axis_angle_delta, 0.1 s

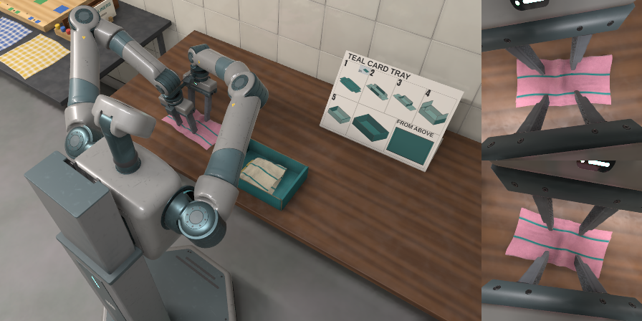R 532 215 29, -19 -1 -98, -5 100 0, 65. L 454 212 29, 19 1 -98, 5 -100 0, 65. Base. Camera -333 -737 1257, 48 42 -77, 62 -78 -4

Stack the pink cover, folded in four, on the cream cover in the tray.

right position: 0.0 -0.5 -0.1; rotation: -0.02 0.02 -1.00 3.5; gripper: 6.1
left position: 0.0 -0.1 -0.1; rotation: -0.02 0.02 -1.00 3.0; gripper: 6.1
base: 0.0 0.0 0.0
